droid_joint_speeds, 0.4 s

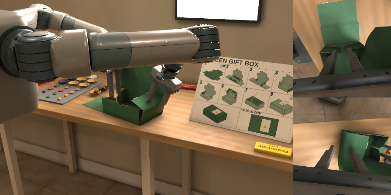R joints 91 38 -110 92 -70 51 -136, 641 -131 86, -1 43 -90, 0 90 43, 55. L joints 92 25 -109 89 92 -72 -26, 651 121 80, 1 0 -100, 100 2 1, 38. Torso joints 783. Base. Camera -347 -951 633, 70 61 -37, 65 -76 -3

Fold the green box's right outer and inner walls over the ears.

[0.05, -0.07, -0.06, 0.00, 0.03, -0.05, 0.04, 0.57, 0.01, 0.00, 0.01, 0.01, 0.01, -0.01, 0.00, 0.70, -0.011, 0.000, 0.000, 0.000]
